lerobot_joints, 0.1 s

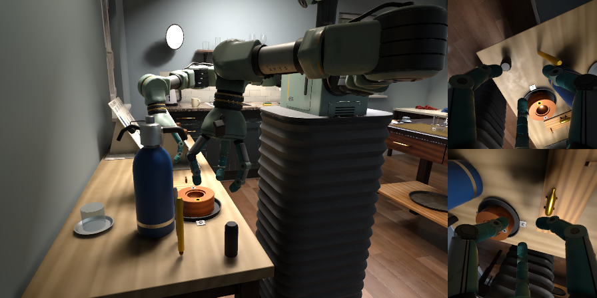R joints 89 16 -97 72 -99 87 -35, 556 -8 126, -12 29 -95, -48 -86 -20, 48, tips 0 -32 147, 27 16 146, -27 16 147. L joints 102 61 -103 117 -127 101 33, 465 330 180, 15 7 -99, 98 14 16, 69, tips 0 42 146, 37 -21 147, -37 -21 146. Torso joints 434. Base. Camera 587 851 391, -24 -93 -26, -97 25 1
{"right_j1.pos": 88.6, "right_j2.pos": 16.1, "right_j3.pos": -96.7, "right_j4.pos": 71.9, "right_j5.pos": -98.8, "right_j6.pos": 86.8, "right_j7.pos": -35.0, "right_grip.pos": 33, "right_thumb_x.pos": 0.0, "right_thumb_y.pos": -32.1, "right_thumb_z.pos": 146.7, "right_index_x.pos": 27.4, "right_index_y.pos": 16.1, "right_index_z.pos": 146.4, "right_middle_x.pos": -27.2, "right_middle_y.pos": 15.7, "right_middle_z.pos": 146.9, "left_j1.pos": 102.2, "left_j2.pos": 61.2, "left_j3.pos": -102.8, "left_j4.pos": 117.0, "left_j5.pos": -126.6, "left_j6.pos": 100.5, "left_j7.pos": 33.2, "left_grip.pos": 49, "left_thumb_x.pos": 0.0, "left_thumb_y.pos": 42.4, "left_thumb_z.pos": 146.1, "left_index_x.pos": 36.6, "left_index_y.pos": -21.2, "left_index_z.pos": 146.5, "left_middle_x.pos": -37.0, "left_middle_y.pos": -21.4, "left_middle_z.pos": 146.3, "t1.pos": 433.9, "forward.pos": 0.0, "left.pos": 0.0, "turn_left.pos": 0.0}

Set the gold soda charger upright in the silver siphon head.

{"right_j1.pos": 91.2, "right_j2.pos": 10.7, "right_j3.pos": -104.8, "right_j4.pos": 67.3, "right_j5.pos": -103.1, "right_j6.pos": 92.7, "right_j7.pos": -34.2, "right_grip.pos": 33, "right_thumb_x.pos": 0.0, "right_thumb_y.pos": -31.6, "right_thumb_z.pos": 146.7, "right_index_x.pos": 27.8, "right_index_y.pos": 15.9, "right_index_z.pos": 147.1, "right_middle_x.pos": -27.3, "right_middle_y.pos": 15.8, "right_middle_z.pos": 146.8, "left_j1.pos": 95.2, "left_j2.pos": 63.4, "left_j3.pos": -101.3, "left_j4.pos": 114.4, "left_j5.pos": -123.4, "left_j6.pos": 99.3, "left_j7.pos": 44.8, "left_grip.pos": 48, "left_thumb_x.pos": 0.0, "left_thumb_y.pos": 42.4, "left_thumb_z.pos": 146.2, "left_index_x.pos": 36.0, "left_index_y.pos": -21.3, "left_index_z.pos": 146.4, "left_middle_x.pos": -36.8, "left_middle_y.pos": -21.2, "left_middle_z.pos": 146.3, "t1.pos": 433.9, "forward.pos": 0.0, "left.pos": 0.0, "turn_left.pos": 0.0}
